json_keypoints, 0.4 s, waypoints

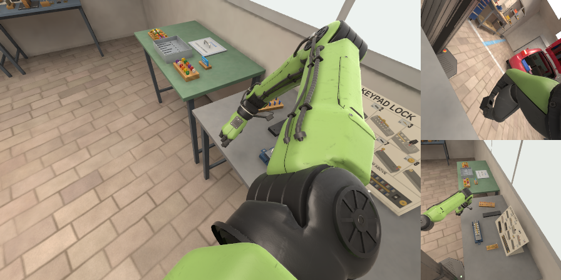R 374 -430 100, 30 7 -95, -10 99 4, 12, tips 15 28 124, 15 66 125, 6 45 63, -10 43 56. Base. Head -46 52. Camera 103 -55 690, 43 -45 -78, -72 -70 0
{"arm": {"points": [337.8, -438.1, 214.3, 375.7, -445.5, 99.6, 372.3, -413.6, 100.9], "thumb": [15.1, 28.3, 123.9], "index": [14.9, 65.8, 124.9], "middle": [6.5, 45.2, 62.7], "ring": [-9.8, 42.9, 55.6]}, "base": [0.0, 0.0, 0.000], "head": [-0.799, 0.900]}

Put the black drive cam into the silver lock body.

{"arm": {"points": [342.6, -437.4, 212.4, 379.8, -438.9, 97.9, 377.8, -419.0, 98.7], "thumb": [16.3, 45.0, 119.2], "index": [17.3, 50.2, 120.2], "middle": [6.5, 45.2, 62.6], "ring": [-9.8, 42.5, 55.9]}, "base": [-15.8, 0.3, -0.043]}
